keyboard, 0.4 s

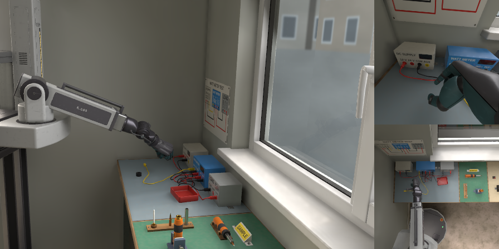R -90 600 1917, -3 84 54, 100 4 -1, 12, tips 15 26 122, 15 69 123, 6 36 86, -8 32 78, -18 33 70. Base. Camera 678, 1 22 98, 100 -4 0

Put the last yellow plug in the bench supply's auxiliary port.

> a49 r3 w14 i1 q23 l1 x1
